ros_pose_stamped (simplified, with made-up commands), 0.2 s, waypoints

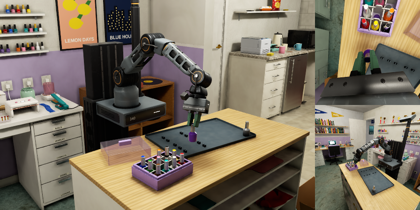R 652 -87 171, 16 -39 -91, -93 -37 -1, 15. Base. Camera 1461 -971 622, -72 62 -30, 65 76 0
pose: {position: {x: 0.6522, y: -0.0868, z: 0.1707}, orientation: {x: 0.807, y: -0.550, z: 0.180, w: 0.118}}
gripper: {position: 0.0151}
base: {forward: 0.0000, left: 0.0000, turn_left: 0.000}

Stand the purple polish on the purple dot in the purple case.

pose: {position: {x: 0.6542, y: -0.2072, z: 0.1707}, orientation: {x: 0.769, y: -0.600, z: 0.174, w: 0.131}}
gripper: {position: 0.0001}
base: {forward: 0.0001, left: 0.0000, turn_left: 0.000}
